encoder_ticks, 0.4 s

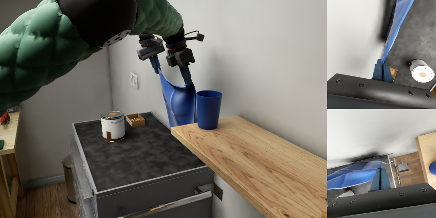R joints 128 30 -116 96 -76 72 61, 851 -87 1298, 34 0 -94, -2 -100 0, 2. L joints 122 42 -108 98 -82 78 -36, 855 205 1285, 34 -1 -94, -94 0 -34, 3. Torso joints 704. Camera 387 -941 1529, 37 87 -33, 92 -40 -1
3509,2388,728,3138,1186,2872,2744,2,3435,2528,815,3164,1110,2936,1635,3,704

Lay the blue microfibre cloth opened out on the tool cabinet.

3489,2427,715,3231,1166,2826,2791,0,3427,2562,784,3257,1072,2902,1697,0,705
